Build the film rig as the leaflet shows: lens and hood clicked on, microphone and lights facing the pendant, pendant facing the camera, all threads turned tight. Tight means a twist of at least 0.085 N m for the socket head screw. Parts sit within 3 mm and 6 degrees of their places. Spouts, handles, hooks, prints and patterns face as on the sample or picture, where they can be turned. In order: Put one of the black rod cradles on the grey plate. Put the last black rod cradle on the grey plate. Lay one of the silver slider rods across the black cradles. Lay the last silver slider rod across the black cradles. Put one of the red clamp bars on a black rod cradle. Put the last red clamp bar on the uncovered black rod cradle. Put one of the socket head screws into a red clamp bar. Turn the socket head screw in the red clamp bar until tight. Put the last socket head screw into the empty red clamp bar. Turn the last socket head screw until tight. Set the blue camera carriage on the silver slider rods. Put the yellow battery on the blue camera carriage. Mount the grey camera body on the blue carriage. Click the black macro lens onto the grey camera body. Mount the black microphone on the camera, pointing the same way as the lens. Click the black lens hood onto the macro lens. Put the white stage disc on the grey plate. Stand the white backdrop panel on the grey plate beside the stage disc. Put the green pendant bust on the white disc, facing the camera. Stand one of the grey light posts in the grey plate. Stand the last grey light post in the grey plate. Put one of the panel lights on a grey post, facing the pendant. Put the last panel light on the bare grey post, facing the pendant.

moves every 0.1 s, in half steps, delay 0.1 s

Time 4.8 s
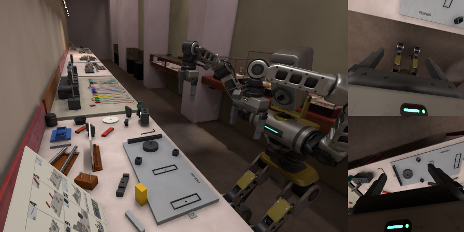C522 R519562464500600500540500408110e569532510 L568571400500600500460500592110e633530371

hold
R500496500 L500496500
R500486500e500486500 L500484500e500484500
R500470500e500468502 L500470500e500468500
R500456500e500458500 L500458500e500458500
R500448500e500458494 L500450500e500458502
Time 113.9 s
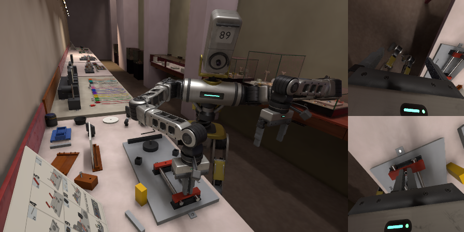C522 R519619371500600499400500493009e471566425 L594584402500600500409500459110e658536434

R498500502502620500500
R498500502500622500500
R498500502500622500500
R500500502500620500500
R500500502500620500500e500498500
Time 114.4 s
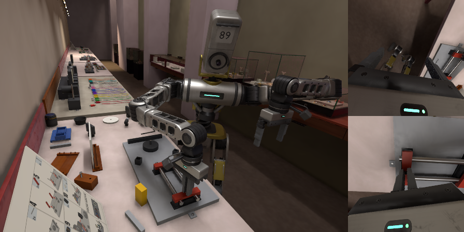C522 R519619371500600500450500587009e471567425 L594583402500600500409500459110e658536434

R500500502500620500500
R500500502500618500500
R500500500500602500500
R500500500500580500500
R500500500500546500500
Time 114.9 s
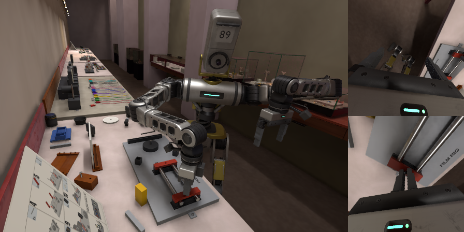C522 R519619372500600500538500592009e471568426 L594584402500600500409500459110e658536434

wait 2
R500500500500500500500
hold
R500500500500498500510
R500500500500484500500
R500500500500464500500
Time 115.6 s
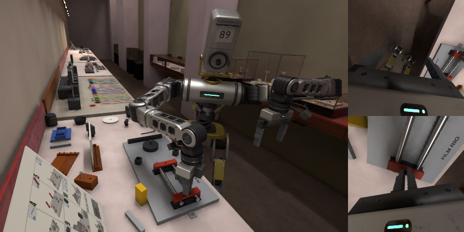C522 R519619372500600500548500587019e471568426 L594583402500600500409500459110e658536434

R500500500500430500500
R500500500500398500500
R500500500502384500500
R500500500502380500500
R500500500500378500500
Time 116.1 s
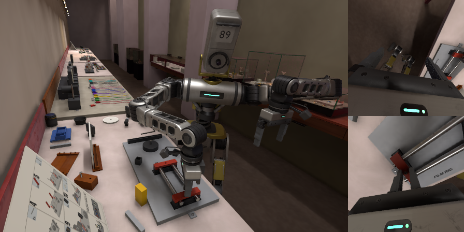C522 R519619372500600500470500596019e471567425 L594583402500600500409500459110e658536434

R500500500500378500500
R500500500500380500500
R500500500500380500500
R500500500500380500500
R500500500500378500500
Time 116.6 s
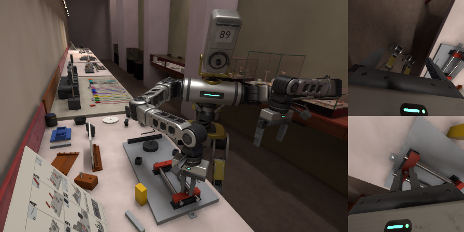C522 R519619372499600500403499526019e471566425 L594583402500600500409500459110e658536434

R500500500500378500500
R500500500500380500500
R500498500502380500500
R500498500502380500500
R500500500500380500500
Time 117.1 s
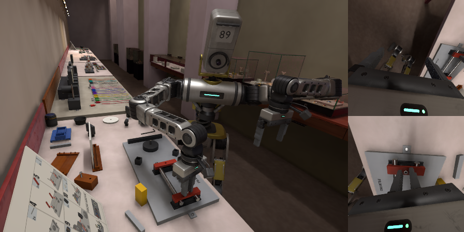C522 R519619372499600500444500417019e471565425 L594583402500600500409500459110e658536434

R500502500500378498500
R500500500500378500500
R500500498500380500500
R500500500500380500500
R500500500502380500500
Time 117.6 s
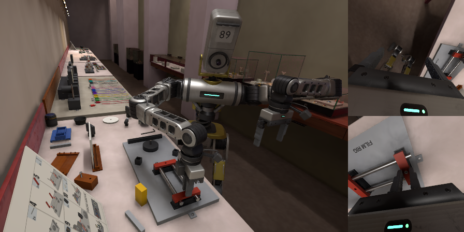C522 R519619372500600500550500413019e471564425 L594583402500600500409500459110e658536434

R500500500500378500500
R500500500500378500500
R500500500500380500500
R500500500500384500500
R500500500500398500500
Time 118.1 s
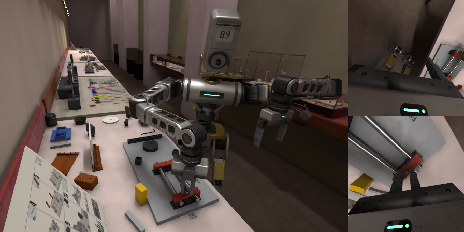C522 R519619372500600500600500507019e471564425 L594583402500600500409500459110e658536434

R500500500500422500500
R500500500500470500500
R500500500500518502482
R500500500500568502500
R500500500500604500500
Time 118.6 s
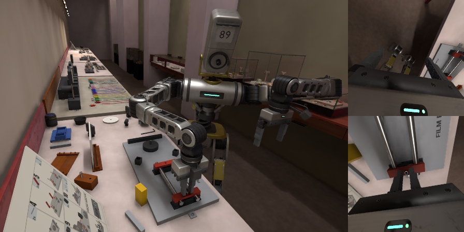C522 R519619372500600500593500536009e471564425 L594583402500600500409500459110e658536434

R498500500500618500500
R498500500500620500500
R498500500500622500500
R498500500500622500500
R498500500500620500500
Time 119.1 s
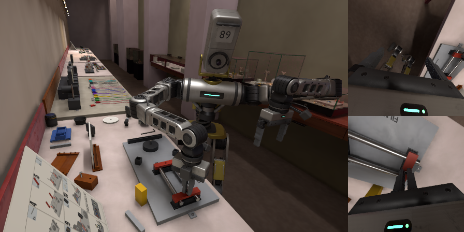C522 R519619372500600500575500434008e471564425 L594583402500600500409500459110e658536434

R498500500498620500500
R498500500498622500500
R496500500500622500500
R496500500500620500500
R496500500500620500500
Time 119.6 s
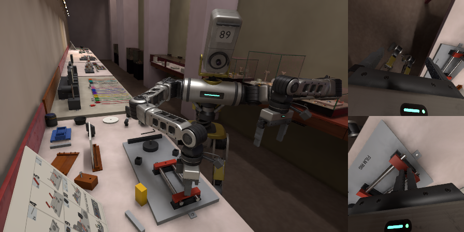C522 R519619371500600500473500404008e471565425 L594583402500600500409500459110e658536434

R498500502500622502500
R498500502500622502500
R498500502500620500500
R498500502500620500500
R498500502500622500500
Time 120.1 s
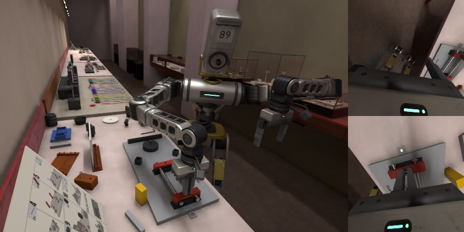C522 R519619371500600500404500471008e471566425 L594584402500600500409500459110e658536434

R498500502500622500500
R498500502500620500500
R498500502500620500500e498494500
R500500502500620500500
R500500502500620500500
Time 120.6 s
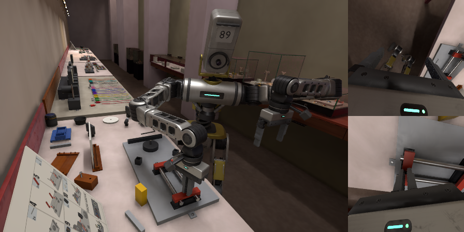C522 R519619371500600500441500581008e471566425 L594584402500600500409500459110e658536434

R500500502500622500500
R500500500500618500500
R500500500500602500500
R500500500500580500500
R500500500500546500500
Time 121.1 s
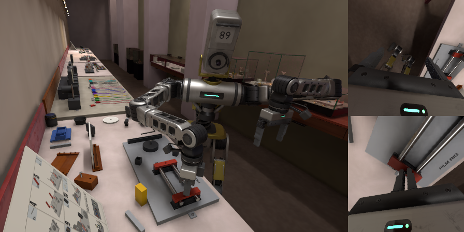C522 R519619372499600500538500592008e471567425 L594583402500600500409500459110e658536434

hold
hold
hold
R500500500500484500510
R500500500500464500500
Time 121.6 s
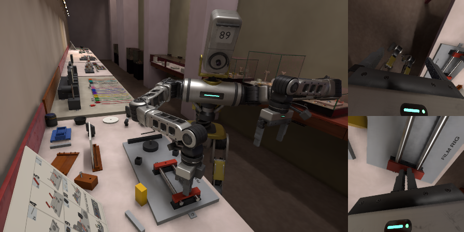C522 R519619372499600500549500587008e471567425 L594583402500600500409500459110e658536434

R500500500500430500500
R500500500500398498500
R500500500500382498500
R500500500500380500500
R500500500500380500500
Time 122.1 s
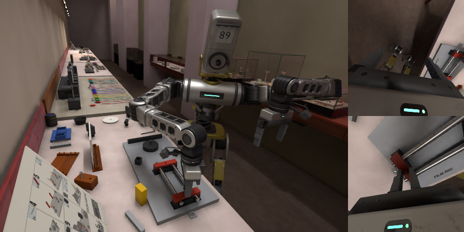C522 R519619372500600500470500595018e471566425 L594583402500600500409500459110e658536434

R500500500500378500500
R498500500500378500500
R500500500500380500500
R500500500500380500500
R500498500500378500500
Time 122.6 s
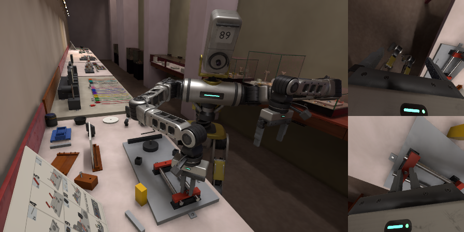C522 R519619372500600500401500515018e471566425 L594583402500600500409500459110e658536434

R500498500500378500500
R500500500500380500500
R500502500500380500500
R500500500500380500500
R500500500500380500500
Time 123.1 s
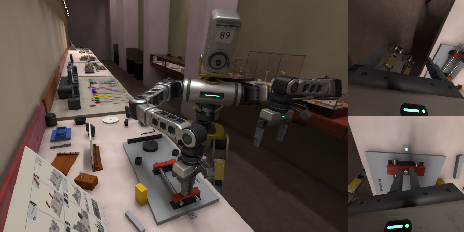C522 R519619372500600500444500417018e471565425 L594583402500600500409500459110e658536434

R500500500500380500500
R500500500502378500500
R500500500502378500500
R500500500500380500500
R500500500500380500500
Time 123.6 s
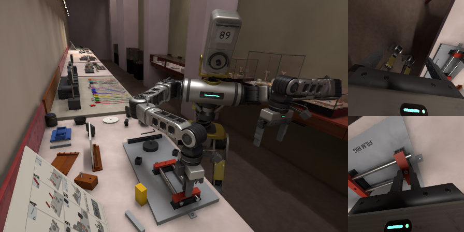C522 R519619372500600500550500413018e471564425 L594583402500600500409500459110e658536434

R500500500500380500500
R500500500500378500500
R500500500500378500500
R500500500502382500500
R500500498502398500500
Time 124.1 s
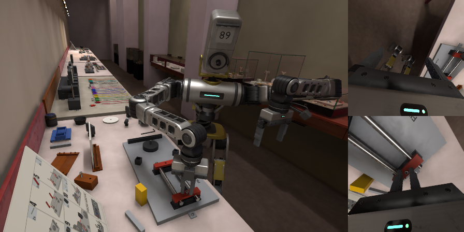C522 R519619372500600500600500507018e471564425 L594583402500600500409500459110e658536434

R500500498500424500500
R500500500500470500500
R500500502500518500482
R500500500500568500500
R498500500500602500500
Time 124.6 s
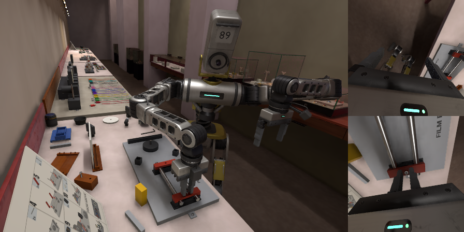C522 R519619372500600500593500536009e471564425 L594583402500600500409500459110e658536434

R498500500500616502500
R498500500500620502500
R498500500498620500500
R498500500498620500500
R498500500500620500500
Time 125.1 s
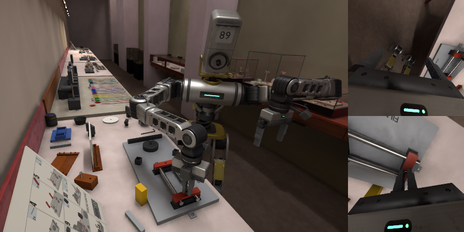C522 R519619372500600500576500435009e471565425 L594584402500600500409500459110e658536434

R498500500500620500500
R498500500500620500500
R498500500500620500500
R496500500500620500500
R496500500500620500500
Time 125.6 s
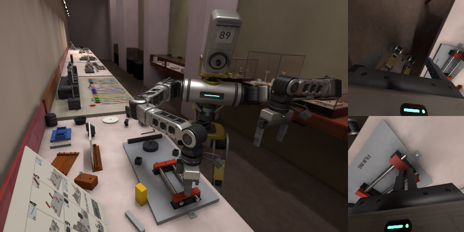C522 R519619372500600500487500401009e471565425 L594583402500600500409500459110e658536434

R496500500500620500500
R498500502500618500500
R498500502500618500500
R498500502502620500500
R498500502502620500500
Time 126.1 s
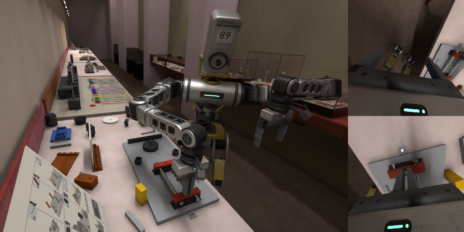C522 R519619371500600499403500478009e471566425 L594584402500600500409500459110e658536434

R498500502502620500500
R498498502500620500500
R498498502500622500500
R498498502500622500500
R498498500502618500500
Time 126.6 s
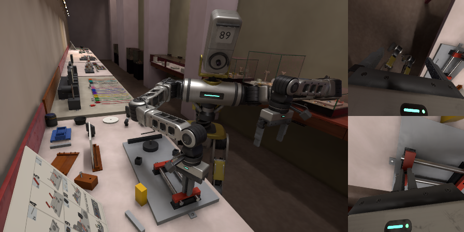C522 R519619372500600500437501578009e471567426 L594584402500600500409500459110e658536434

R498500500502602500500e502494498
R498500500500580502500
R498500500500546502500
hold
R498500500500504500500
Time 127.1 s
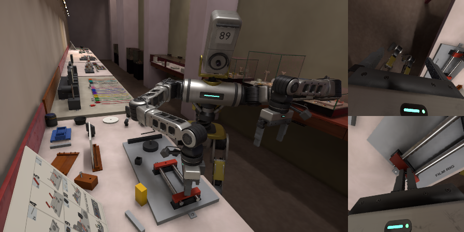C522 R519619372500600500501500600008e471567425 L594583402500600500409500459110e658536435

hold
hold
R498500500500528500500
R498500500500556500500
R498500500500568500500
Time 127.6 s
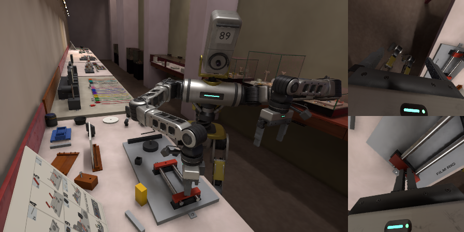C522 R519619372500600500515500599008e471567425 L594583402500600500409500459110e658536435

R498500500500566500500
R498500500500542500500
hold
R498500500500504500500
hold
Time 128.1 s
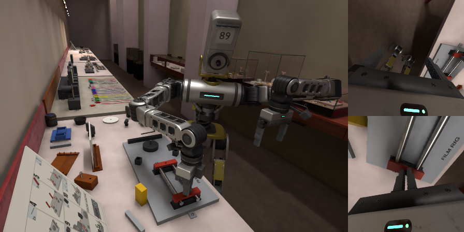C522 R519619372500600500549500587008e471567425 L594583402500600500409500459110e658536435

hold
R498500500500486500511
R498500500500466500500
R498500500500430502500
R502500500500398500500
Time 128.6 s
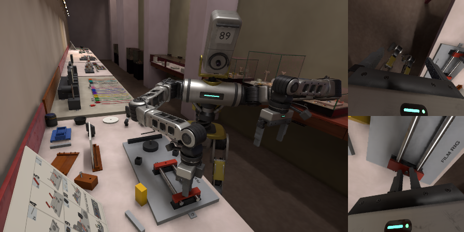C522 R519619372500600500540500592019e471567425 L594583402500600500409500459110e658536434

R502500500500382500500
R500500500500380500500
R500500500500380500500
R500500500500384500500
R500500500500400500500
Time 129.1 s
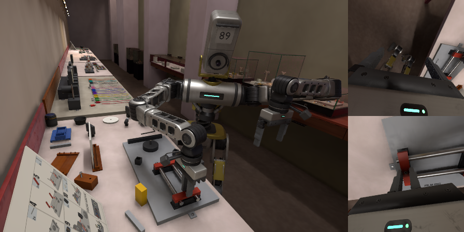C522 R519619372500600500433500574019e471566425 L594583402500600500409500459110e658536435

R500500500500422500500
R500500500500468500500
R500500500500518500481
R500500500500564500500
R498500502500598500500
